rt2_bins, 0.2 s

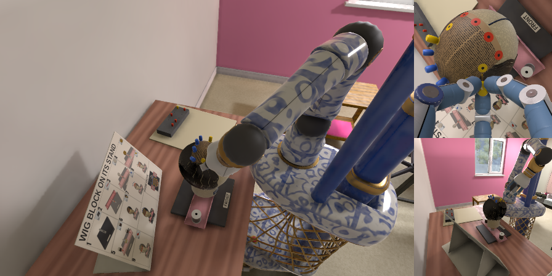R 238 347 323, 40 -35 -85, -39 77 -50, 5, tips 0 -10 146, 8 5 146, -10 5 146. Base. Camera 51 697 823, 37 -59 -71, -84 -55 2

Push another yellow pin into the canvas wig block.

0 129 126 124 129 130 128 230 128 128 128 128 128 128 128 128 128 128 128 128
